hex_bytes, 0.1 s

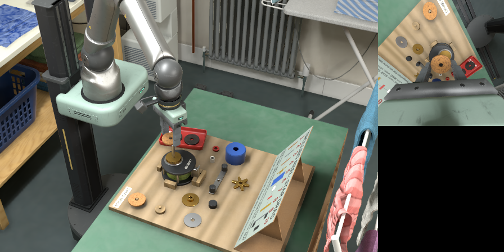R -61 1000 1120, 1 100 0, -56 0 83, 51. Camera 1190, -1 65 76, 100 1 0

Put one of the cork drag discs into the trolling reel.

7CE82D813800800800921
